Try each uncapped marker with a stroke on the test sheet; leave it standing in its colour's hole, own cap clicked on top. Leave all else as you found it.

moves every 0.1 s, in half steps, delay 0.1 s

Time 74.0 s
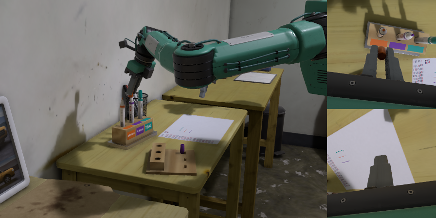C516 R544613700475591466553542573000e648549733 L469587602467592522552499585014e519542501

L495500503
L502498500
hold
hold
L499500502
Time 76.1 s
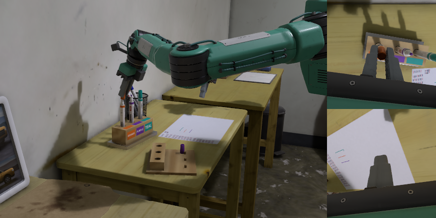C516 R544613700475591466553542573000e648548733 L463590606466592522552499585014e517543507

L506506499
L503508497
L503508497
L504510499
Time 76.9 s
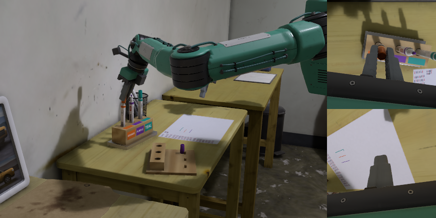C516 R544613700475591466553542573000e648548733 L464593606466591522552499585014e518544507

hold
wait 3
L502498501
L499496502
L495496505
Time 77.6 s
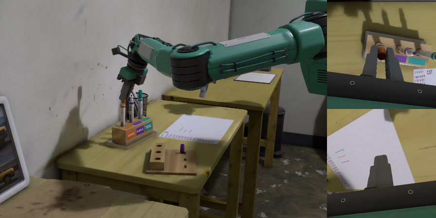C516 R544613700475591466553542573000e648548733 L464593606466591522552499585014e518544507

L493496506
L495500505499498494500
L499502502495498489500
L502504501490500484500
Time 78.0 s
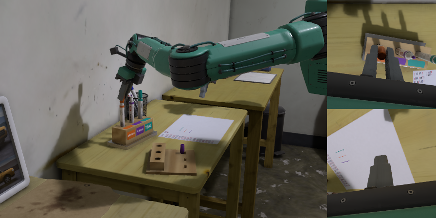C516 R544613700475591466553542573000e648548733 L462593607467592521552499585014e517544509

L504504499487500479500
L506504499487500480500
L504504499490500486500
L504508499
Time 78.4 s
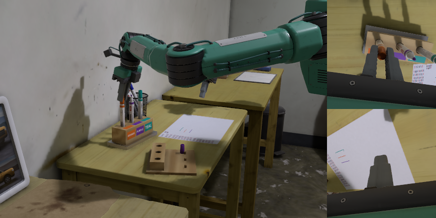C516 R544613700475591466553542573000e648548733 L462595607480597514552498586014e515544515

L503508497
L504512499
L502518500500500498500
L502522500
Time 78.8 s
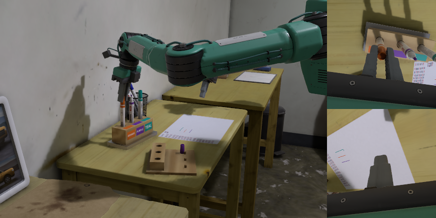C516 R544613700475591466553542573000e648548733 L462595607483598512552499586014e515544517

L502526500
L502530500
L501534498
L501538498
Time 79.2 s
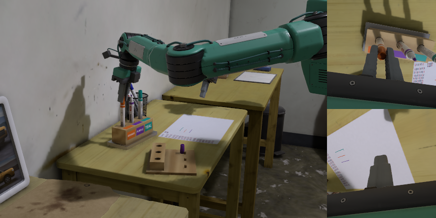C516 R544613700475591466553542573000e648548732 L462596607483598512552499586014e515544517

L501544498
L501548498
L501552496
L499558496
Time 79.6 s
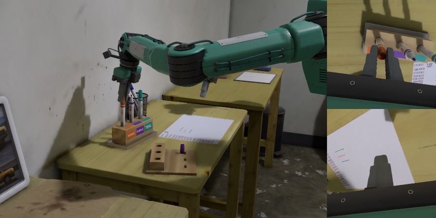C516 R545613700475591466553542573000e648549732 L463596607482598512552499586014e515545517

L499504496498500499500
hold
hold
hold
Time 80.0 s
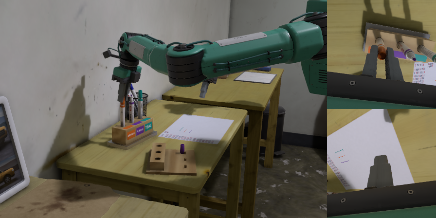C516 R544614700475591466553542573000e648549732 L462596607482598512552499586014e515545517

R506496499
L502504500
hold
L502498500
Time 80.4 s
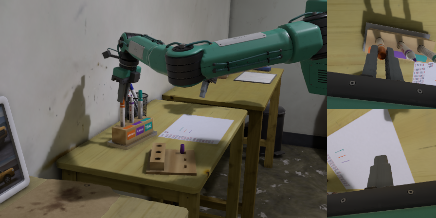C516 R544613700475591466553542573000e648548733 L462596607482598512552499586014e515545517

hold
hold
hold
hold
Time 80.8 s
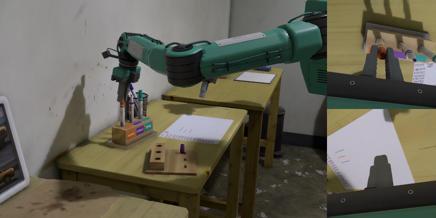C516 R544613700475591466553542573000e648548733 L462596607483598512552499586014e515544517

hold
L502498500
hold
L502498500500500500513
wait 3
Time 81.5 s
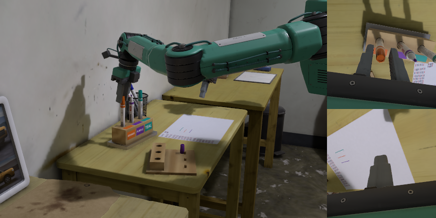C516 R544613700475591466553542573000e648548733 L462596607483598512552499586027e515544517

L504492499
L504474499500500498500
L513460495
L544464479
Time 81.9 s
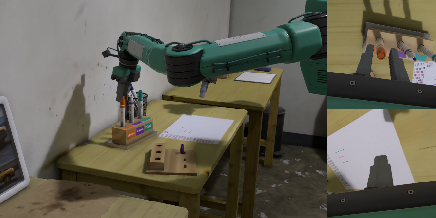C516 R544613700475591466553542573000e648548733 L462594607483598511552499586027e514544517

L581482462
L605510448
L616532445
L618548445
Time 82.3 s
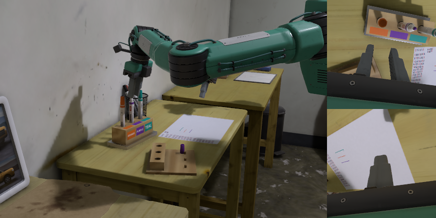C516 R544613700475591466553542573000e649548733 L476590600483598511552499586027e518543506

L617554447
L609564449
L603572450e530500447
L592580457
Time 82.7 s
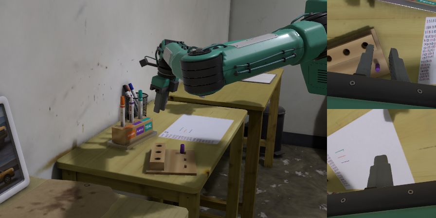C516 R544613700475591466553542573000e648548733 L499601589483598512552499586027e525544490

L580580464500502500500
L561568473
L539548482
L520524491
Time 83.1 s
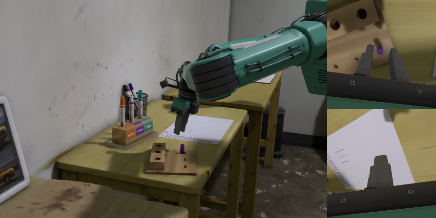C516 R544613700475591466553542573000e648549733 L516617581483598512552499585027e530545483

hold
hold
hold
hold
L500512500
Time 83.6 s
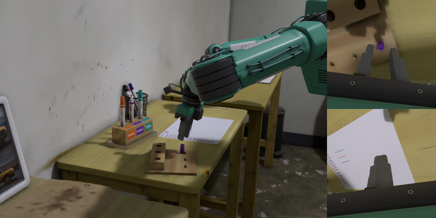C516 R544613700475591466553542573000e648549733 L518620580484598512552498585027e531546482

L500526500
L500538500500502500500
L500540502
L502534501
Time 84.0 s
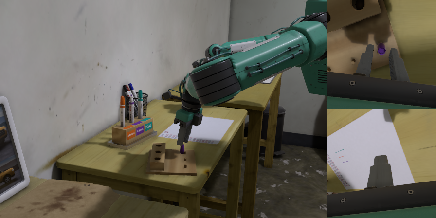C516 R544613700475591466553542573000e648549733 L518626580484598512553498585027e531548483

L502524501
L502512500
hold
hold
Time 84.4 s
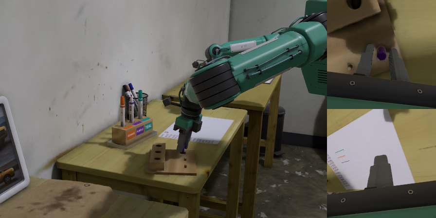C516 R544613700475591466553542573000e648549733 L518631580484598512553498585027e531550484

hold
L502496500498500500473
hold
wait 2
L502490500
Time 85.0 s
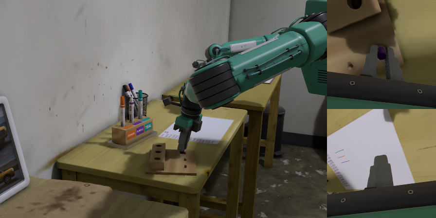C516 R544613700475591466553542573000e648549733 L518631580484598511553499585014e531550484

L502472500
L496444507502500501500
L484418518503500503500
L466402537504500507500
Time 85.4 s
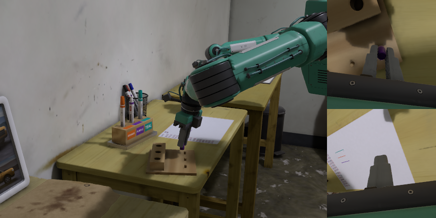C516 R544613700475591466553542573000e648549733 L517625581483598512553499585014e531548484

L445400554507500511500
L432402568508500515500
L427404571508498517500
L425408572508498515500e464490562
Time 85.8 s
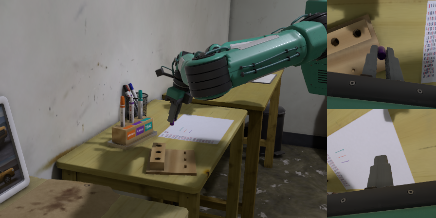C516 R544613700475591466553542573000e648549733 L506605591477596516553499585014e526546489

L420418571507498513500e465488566
L414438570507500511500
L409460567504500507500
L419478557503500505500
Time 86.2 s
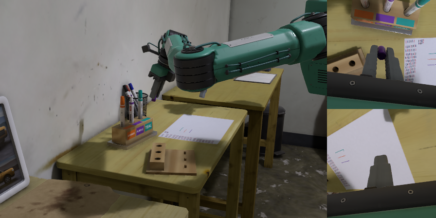C516 R544613700475591466553542573000e648548733 L489589606468593520552499585014e519544502

L440492541
L464498523
L485498508
L498498500
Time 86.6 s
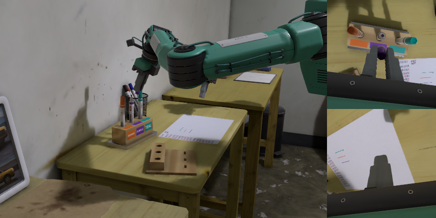C516 R544614700475591466553542573000e648548733 L475587616467592521552499585014e516544513

hold
hold
L500500500
L499500502
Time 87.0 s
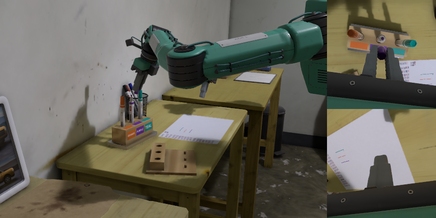C516 R544613700475591466553542573000e648548733 L475587616466592522552499585014e516544513

L495500503
L495500505
L495500505
L495498505
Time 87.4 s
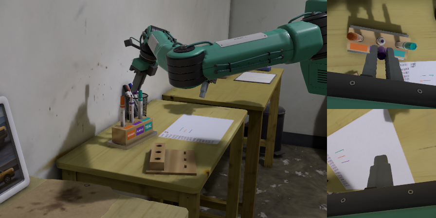C516 R544613700475591466553542573000e648548733 L474587616466592522552499585014e515545514

L495498503
L495500503
L493500504500498502500
L493500506
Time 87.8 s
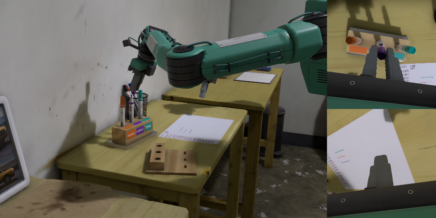C516 R544613700475591466553542573000e648548733 L472588618466592522552499585014e515545515

L497500505
L500504502
L502506500
L502508500
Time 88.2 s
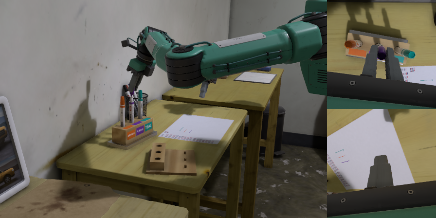C516 R544613700475591466553542573000e648548733 L471588618465591521552499586014e515545517

L504508499
L504510499
L505508497
L505508497
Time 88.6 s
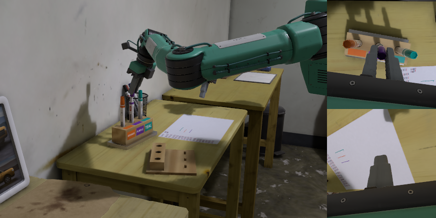C516 R544613700475591466553542573000e648548733 L471591618465591521552499586014e515546516

L505508497
L504510499
L504510499
L502508500
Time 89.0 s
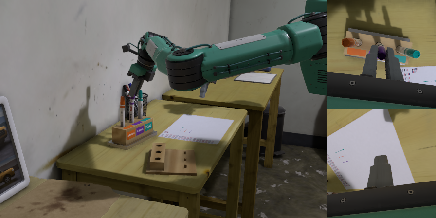C516 R544613700475591466553542573000e648548733 L471593618465591521552499586014e515547516

L502498500
hold
hold
hold
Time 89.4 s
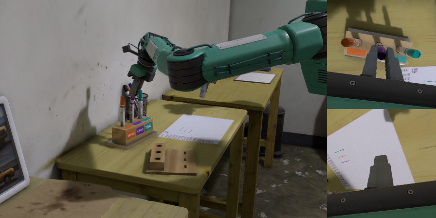C516 R544613700475591466553542573000e648549733 L471593618465591521552500586014e515547516

L504498499
hold
hold
L500496500500502498500
L498496500
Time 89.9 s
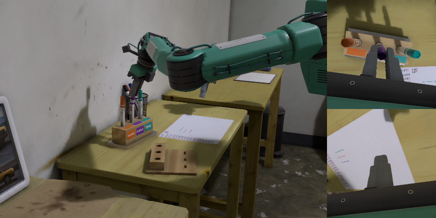C516 R544613700475591466553542573000e648548733 L471593618465591522552499586014e515547516

L495496503
L493498504
L497500503496500493500
L502502501492500485500
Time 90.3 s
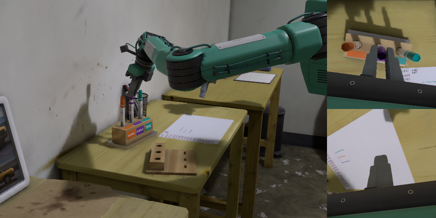C516 R544613700475591466553542573000e648548733 L470593619467592521552499585014e515547517

L504504501489500480500
L504506499487500479500
L504506499490500484500
L503506497494500491500
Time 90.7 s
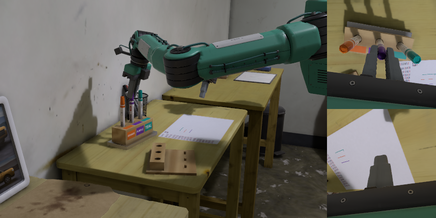C516 R544613700475591466553542573000e648548733 L470594619480597514552499585014e514547523

L503508497497500497500
L501510498
L502514500
L502518500
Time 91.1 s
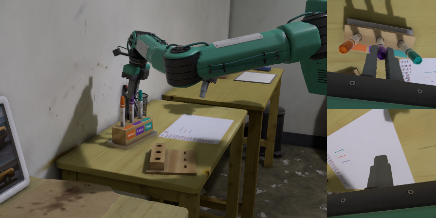C516 R544613700475591466553542573000e649548733 L470595619483598512552499585014e513547525

L502522500
L501526498500500498500
L501530498
L500536498
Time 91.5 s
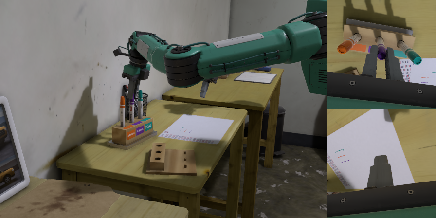C516 R544613700475591466553542573000e648549733 L470595619482598512552499585014e513547525

L499540496
L501544496
L501550496
L501554496
